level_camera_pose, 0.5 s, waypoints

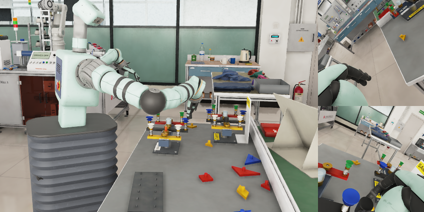R 147 391 1507, -24 94 25, 49 -10 87, 10, tips 13 24 104, 14 55 105, 5 38 53. L -174 343 2064, 0 100 0, -98 0 -22, 81, tips 13 10 103, 18 -89 104, 3 -90 105. Base. Camera 1382, 0 23 97, 100 -1 0
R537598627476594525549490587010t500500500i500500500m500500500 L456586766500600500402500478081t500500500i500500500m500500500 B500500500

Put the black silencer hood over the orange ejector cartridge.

R510601625466592518521488597000t502512497i501488496
